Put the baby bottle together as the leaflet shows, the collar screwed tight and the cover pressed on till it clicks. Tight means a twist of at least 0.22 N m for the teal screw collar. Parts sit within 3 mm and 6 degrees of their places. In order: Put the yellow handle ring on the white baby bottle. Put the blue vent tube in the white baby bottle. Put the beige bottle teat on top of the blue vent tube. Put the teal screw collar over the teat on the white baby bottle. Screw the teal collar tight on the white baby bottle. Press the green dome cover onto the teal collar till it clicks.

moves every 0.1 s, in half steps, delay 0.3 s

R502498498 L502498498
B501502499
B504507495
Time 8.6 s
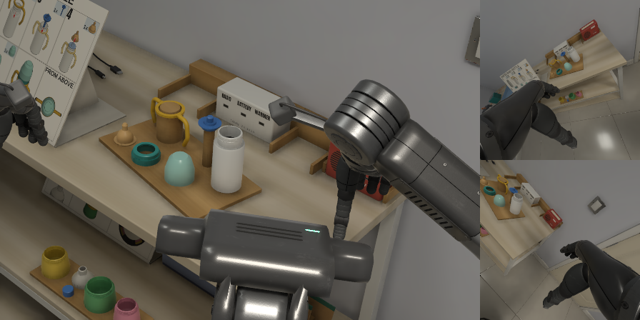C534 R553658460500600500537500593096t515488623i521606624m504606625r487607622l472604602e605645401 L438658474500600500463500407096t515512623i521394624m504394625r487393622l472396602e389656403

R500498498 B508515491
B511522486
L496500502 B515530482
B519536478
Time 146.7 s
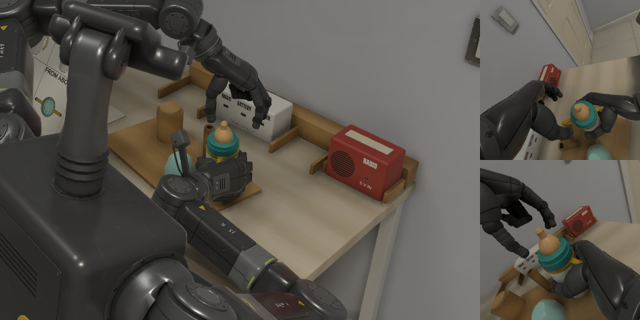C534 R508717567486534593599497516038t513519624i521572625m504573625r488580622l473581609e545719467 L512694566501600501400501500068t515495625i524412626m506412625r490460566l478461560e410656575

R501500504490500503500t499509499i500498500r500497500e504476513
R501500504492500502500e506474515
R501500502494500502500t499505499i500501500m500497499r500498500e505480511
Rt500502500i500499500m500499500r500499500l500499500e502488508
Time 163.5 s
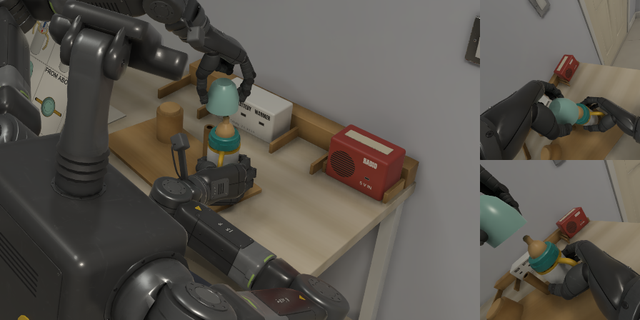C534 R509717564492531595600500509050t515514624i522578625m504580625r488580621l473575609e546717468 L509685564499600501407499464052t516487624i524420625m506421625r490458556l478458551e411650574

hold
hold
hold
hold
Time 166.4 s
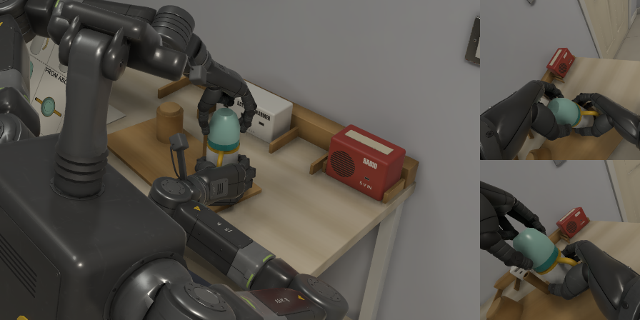C534 R509717564492531595600499509052t515513625i521578625m504580626r488581622l473575609e546717468 L509697564499600502407500464053t515489624i525420625m506421625r490457555l478458551e410653575

Rt500495500i500506500m500505500r500506500l500507500 L501464496t500505500i500494500m500494500r500501502l500501501
R500496494t500490500i500510500m500510500r500510500l500511500 L500432494t500506500i499493500m500493500
R503490474t500489500i500511500m500512500r500511500l500512499 L493408477r500501505l501502505
R505484451t500493500m500507500r500507500e512516476 L485404461t500502500m500497501r500501504l500501503e498460486
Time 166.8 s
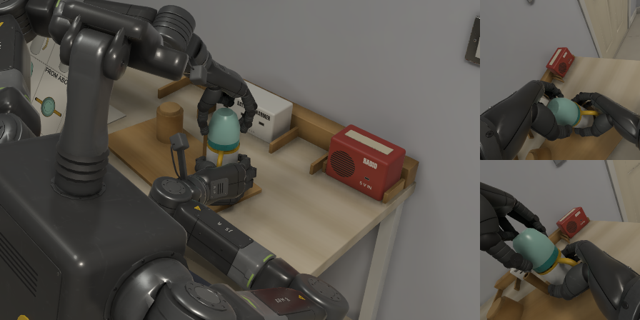C534 R509717564492531595600500509056t515510625i521581626m504583626r488583622l473579609e546717468 L509697564499600502407500464058t515491624i525417625m506418624r490457556l478458551e410653574

R507476429t500498500r500502500l500506498e509536458 L480424452r500501507l501501506e494464487
R507474421e500548450 L481452454
R508474419e500546450 L487478470r500501504l501501504
R507474423e497544453 L494490487500500500500r500500502
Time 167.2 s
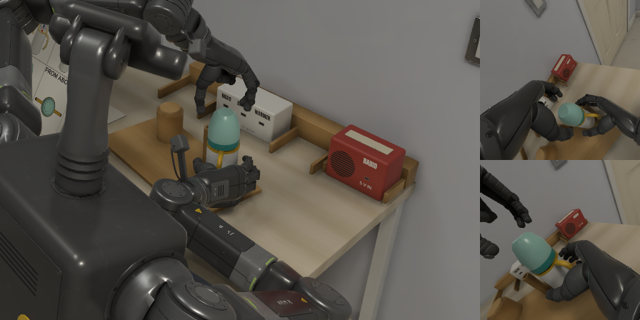C534 R509715558492531595600500509079t515499625i522593626m504594626r488595622l473592608e548720463 L507680559500600502407500464070t515496624i524411625m506411625r490459561l478460555e410646572

R507478436e500530465
R506482448
R502488470
hold
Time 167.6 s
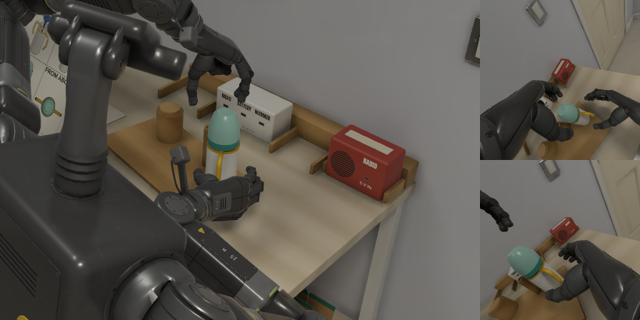C534 R511710543491531595600500509078t515500625i521593626m504594626r488594622l472595607e548729454 L505676555499600502407500464070t515496624i524411625m506411625r490460566l479461559e410645572

R499498496
hold
hold
hold
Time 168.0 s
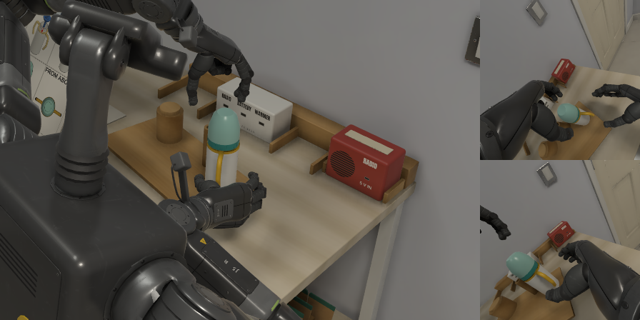C534 R511709538492531595600500509078t515500625i521593626m504594626r488594622l472595607e548729453 L505676555499600502407500464070t515496624i524411625m506411625r490460566l479461559e410645572

hold
hold
hold
hold
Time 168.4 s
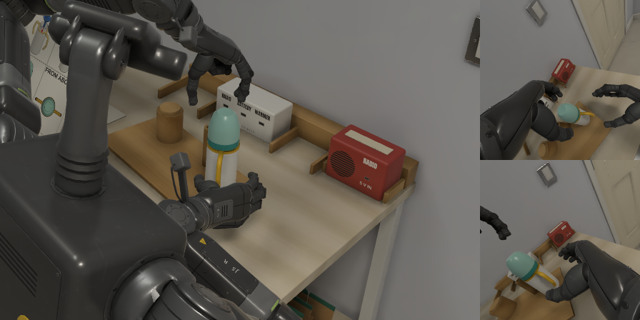C534 R511709538492531595600500509078t515500625i521593626m504594626r488594622l472595607e548729453 L505676555499600502407500464070t515496624i524411625m506411625r490460566l479461559e410645572

hold
hold
hold
hold
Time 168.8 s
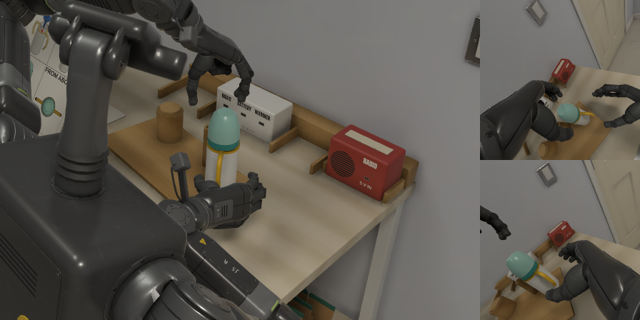C534 R511709538492531595600500509078t515500625i521593626m504594626r488594622l472595607e548729453 L505676555499600502407500464070t515496624i524411625m506411625r490460566l479461559e410645572

done
